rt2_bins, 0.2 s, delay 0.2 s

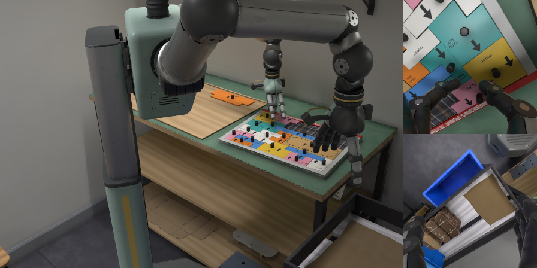R 382 -500 340, 0 0 -100, 0 100 0, 126, tips 0 -75 145, 23 74 147, 0 74 147, -23 74 147. L 519 315 75, 0 -5 -100, 6 100 -5, 25, tips 0 22 144, 23 -101 130, 0 -21 146, -23 -98 133. Base. Camera -60 -1249 873, 15 86 -48, 98 -20 -5

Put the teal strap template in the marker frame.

0 128 128 128 128 128 128 0 128 128 128 128 128 128 128 128 128 128 128 128 95 160 128 128 127 172 205 128 128 128 128 127 127 128 128 128 128 129 129 128 128 128
